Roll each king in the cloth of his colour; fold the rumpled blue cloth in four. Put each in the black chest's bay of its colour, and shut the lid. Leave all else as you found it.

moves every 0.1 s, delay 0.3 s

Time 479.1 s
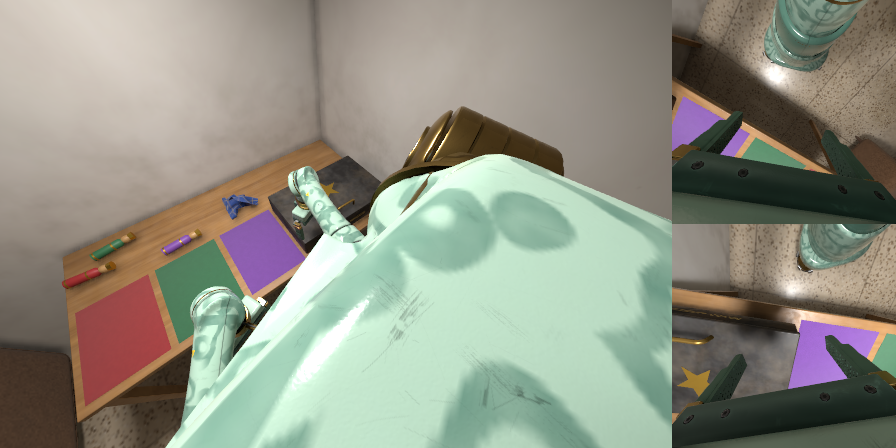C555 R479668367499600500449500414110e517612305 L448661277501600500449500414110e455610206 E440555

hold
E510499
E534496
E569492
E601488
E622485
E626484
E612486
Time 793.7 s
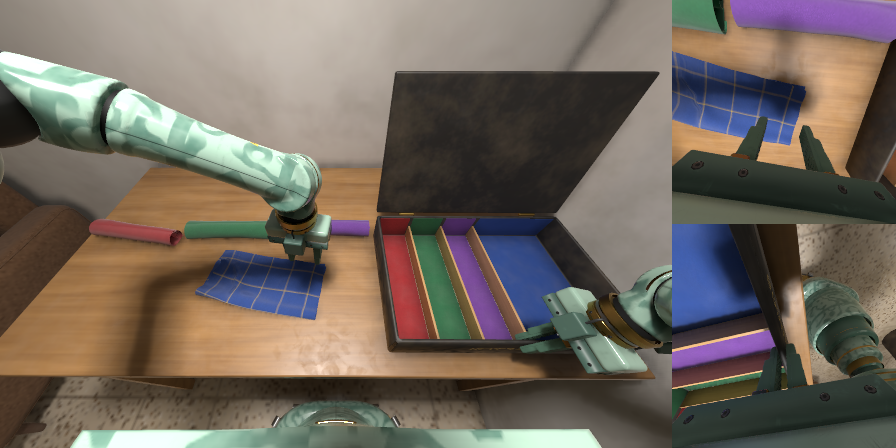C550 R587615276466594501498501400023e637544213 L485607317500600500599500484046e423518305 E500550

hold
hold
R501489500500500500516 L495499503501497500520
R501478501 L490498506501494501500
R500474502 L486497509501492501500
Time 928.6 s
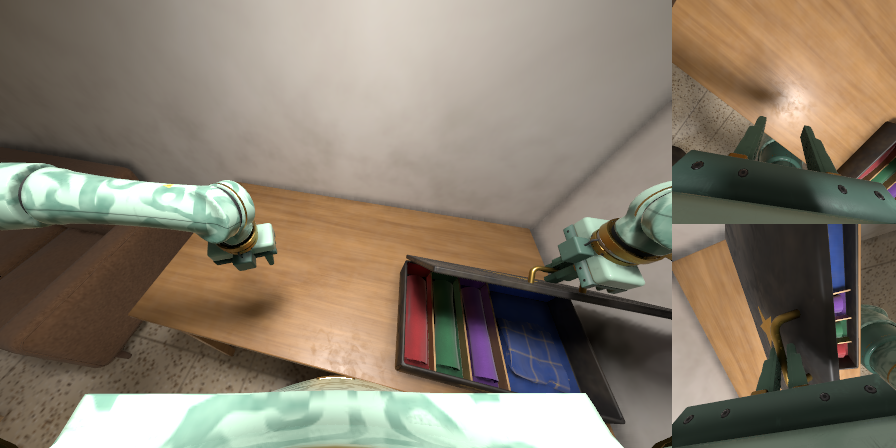C550 R609605304503599515476515404010e639531233 L457612317496598517597500523049e391541296 E500550

hold
R500501496499500500500
R499504491498500500500
R498507486497500500500
R497510484497500500500
R496512481497500500500
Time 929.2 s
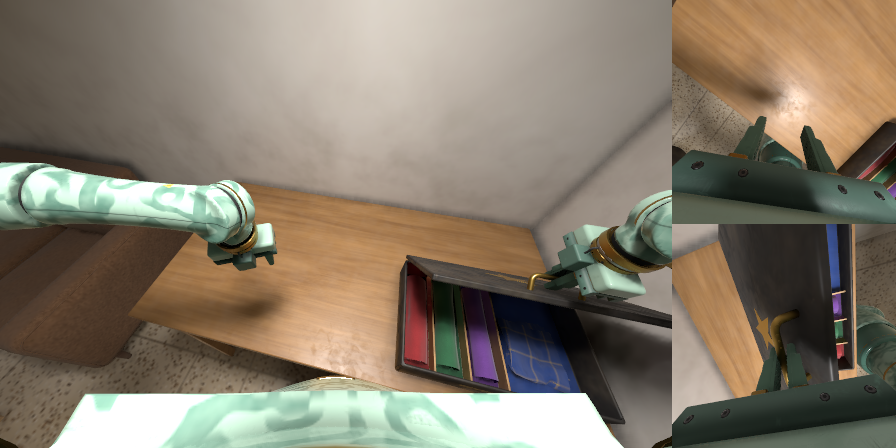C550 R608606301503599514475514404010e639530233 L457612317496598517597500523049e391541296 E500550

R496514479496499501500
R496517478496499501500
R496518478496500501500
R496519478496500500500
R496520479497500500500
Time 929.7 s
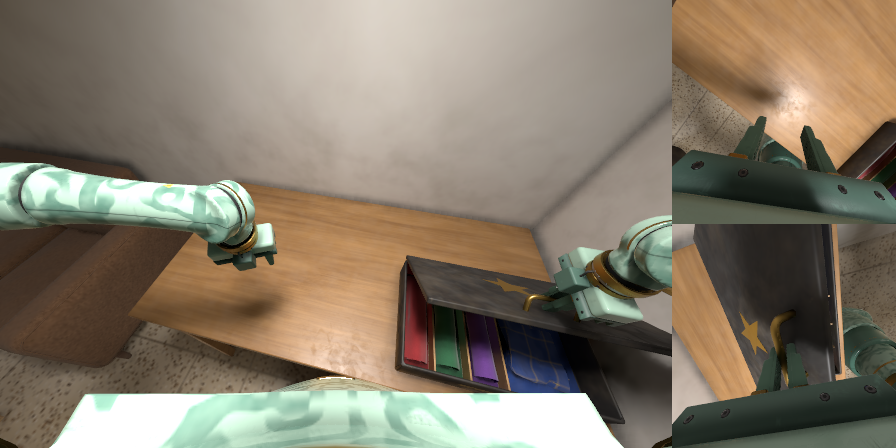C550 R606613292502600508476508403010e639528231 L457612317496598517597500523049e391541296 E500550

R496521480497500500500
R497521481497500501500
R497522482
R497523483497500500500
R497524483497500500500
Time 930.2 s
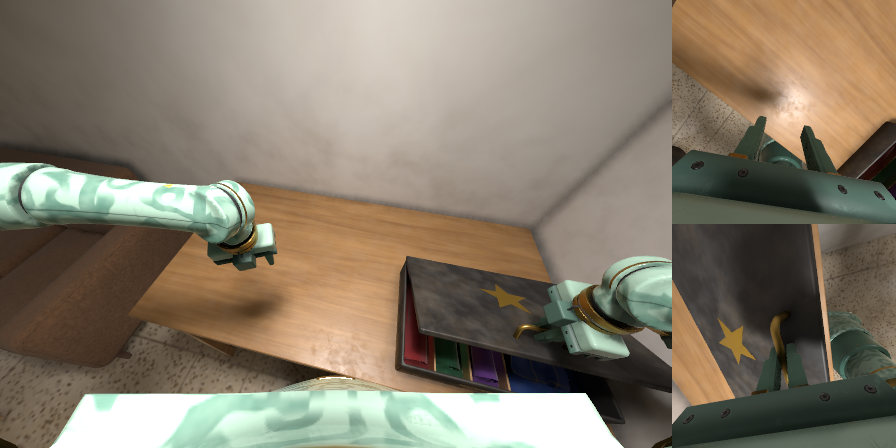C550 R603625281500600502476502403010e639529232 L457612317496598517597500523049e391541296 E500550

R497524485497500501500
R498523486
R498520488
R499519490499500500500
R499518490498500500500
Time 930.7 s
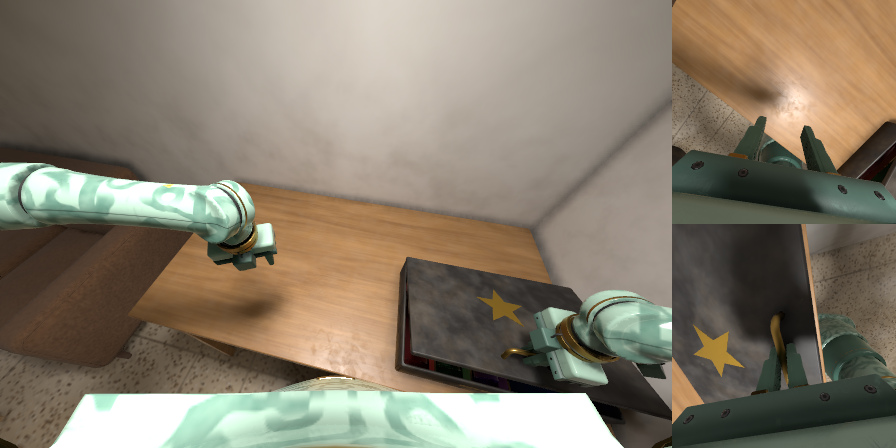C550 R601639273499600499476499403010e639536234 L457612317496598517597500523049e391541296 E500550

R499516492
R499514493
R499512494
R500510494
R500505495
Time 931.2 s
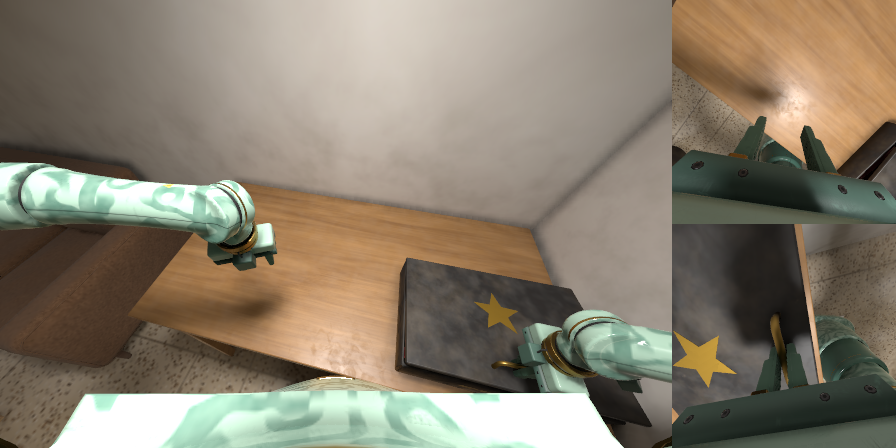C550 R601647270499600498476498403010e639541236 L457612317496598517597500523049e391541296 E500550

hold
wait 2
R500501498
R500503499
R500504499
R500505499
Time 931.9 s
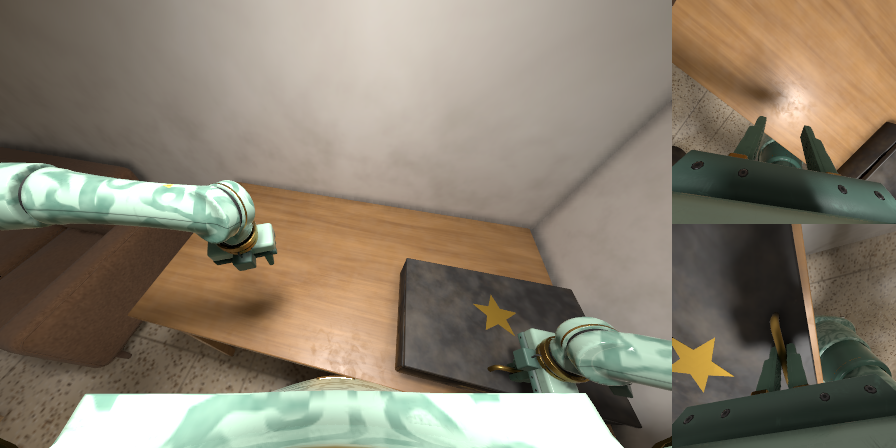C550 R600651269499600498476498403010e639544237 L457613317496598517597500523049e391541296 E500550

R500505499
R500504499
R500503499
R500503499
hold
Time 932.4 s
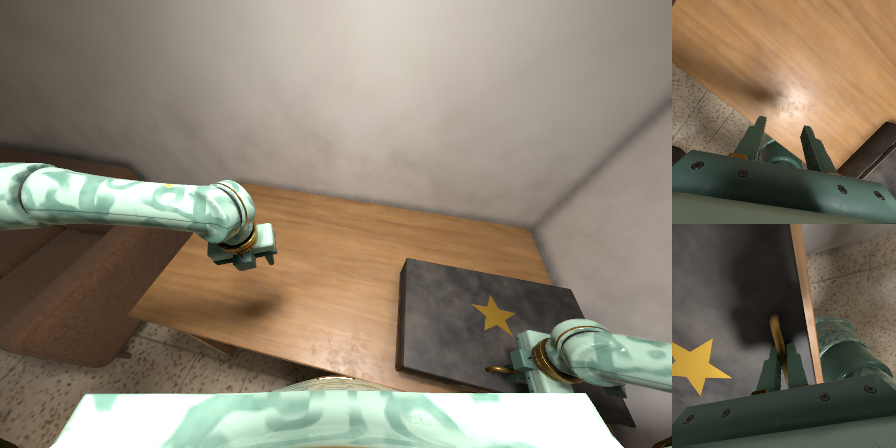C550 R600654269499600497476497403010e639547238 L457612317496598517597500523049e391541296 E500550

hold
R500502500499500500540 L501499500500500500540
R500500500499500500540 L500499500500500500540
R500499500500501500540 L500499500500500500540
R500498500500501500540 L500500499500500500525
R500499500500500500540
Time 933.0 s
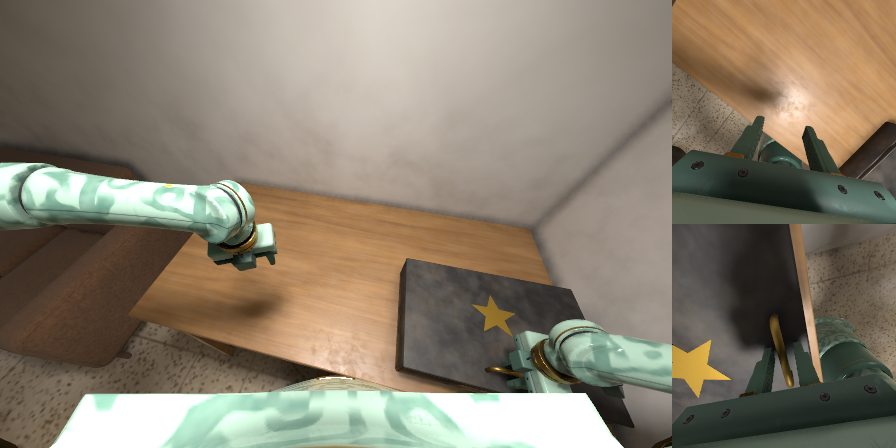C550 R600655268499600497476496403043e639547238 L457612317496598517597500523070e391541296 E500550

R500499500500500500520
hold
hold
R500493500
R500485500
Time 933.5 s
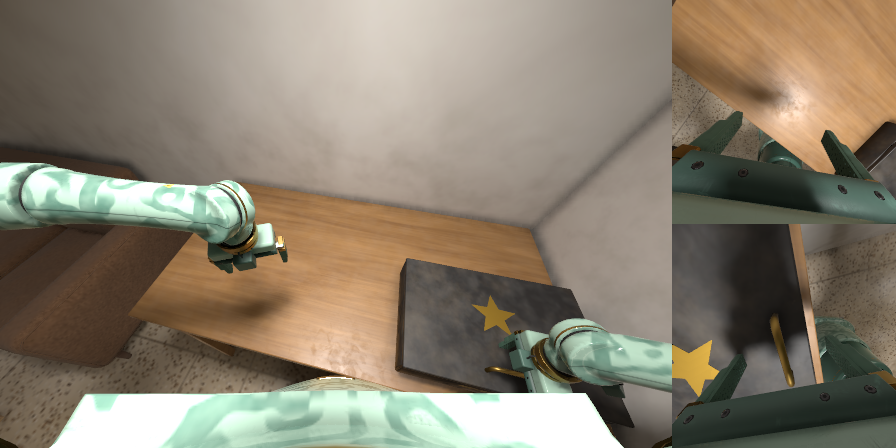C550 R600654268499600496475496403110e639547238 L457612317496598517597500523110e391541296 E500550

R500481501
R500481501
R500480501
R500478501
R501477503
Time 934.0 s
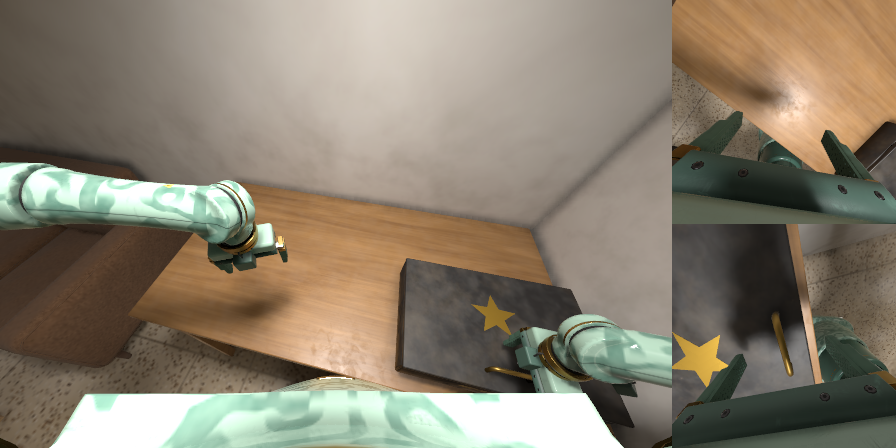C550 R600648269499600497475496403110e639543237 L457612317496598517597500523110e391541296 E500550

R500477506
R500476510500499500500
R500474513e500489493
R501473515e500492492
R501474516e499495496
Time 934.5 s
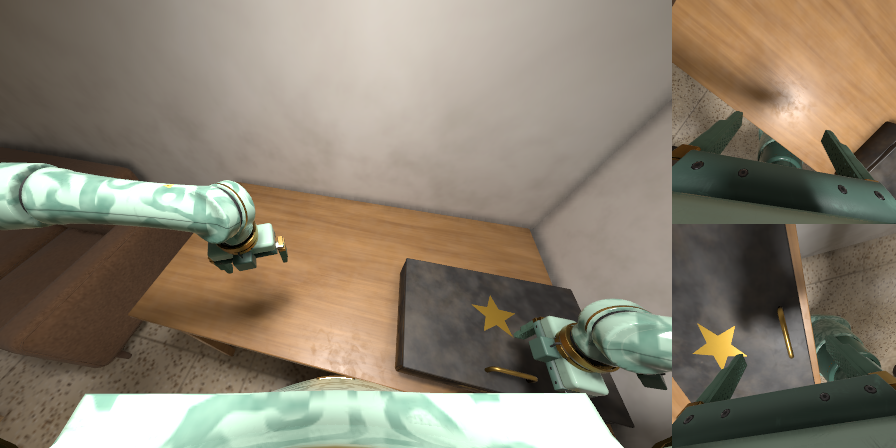C550 R601635271500600497476497403110e639533234 L457612317496598517597500523110e391541296 E500550

R500483510
hold
hold
hold
R500500500
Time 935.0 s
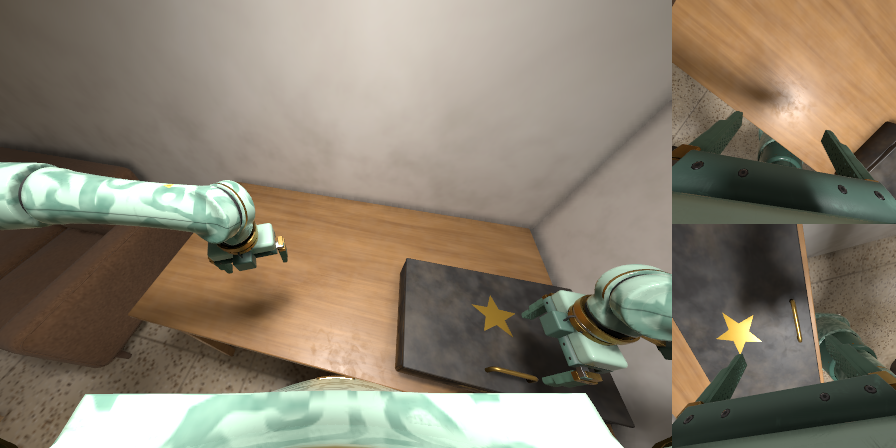C550 R601625277500600496476496403110e639530232 L457612317496598517597500523110e391541296 E500550

hold
R501500501
hold
R500500500
hold
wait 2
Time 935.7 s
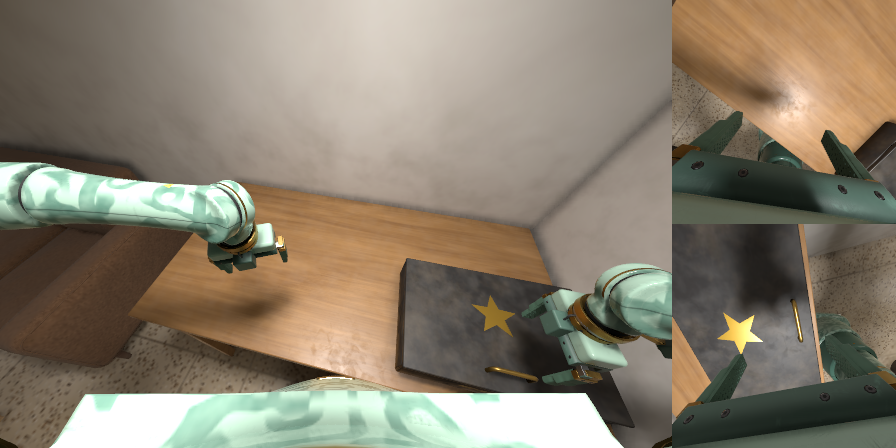C550 R601625277500600496476496403110e639530232 L457612317496598517597500523110e391541296 E500550

hold
hold
hold
hold
hold
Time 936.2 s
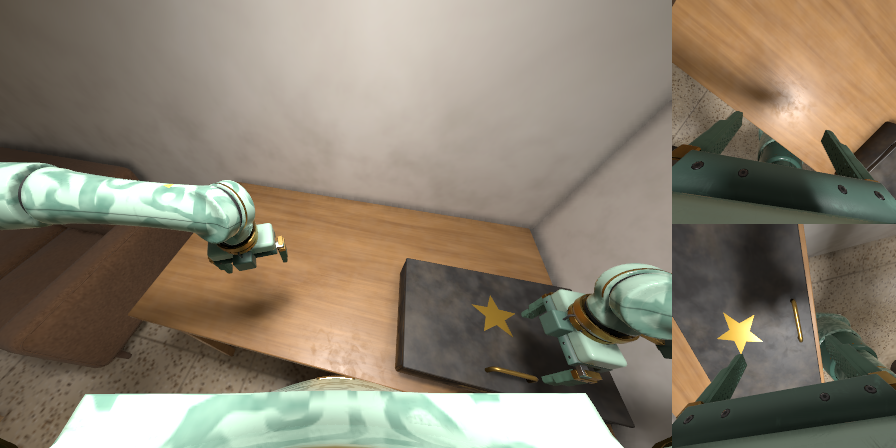C550 R601625277500600497476497403110e639530232 L457612317496598517597500523110e391541296 E500550

hold
hold
hold
hold
hold
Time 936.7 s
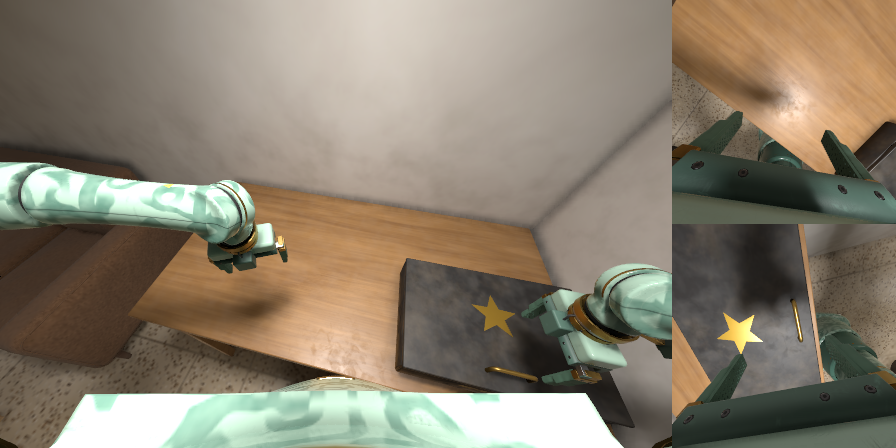C550 R601625277500600497476497403110e639530232 L457612317496598517597500523110e391541296 E500550

done
